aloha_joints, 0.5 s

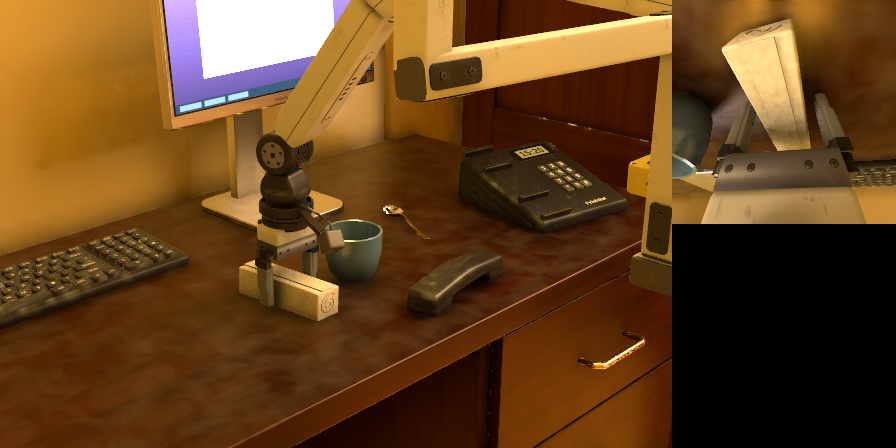R joints -18 73 73 0 35 17, 616 161 771, 0 0 -100, 0 100 0, 64. Camera -350 1005 1352, 67 -65 -36, -70 -72 -1
[-0.306, 1.271, 1.265, 0.007, 0.602, 0.299, 0.94]

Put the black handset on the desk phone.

[-0.267, 1.047, 1.484, 0.054, 0.632, 0.405, 1.00]
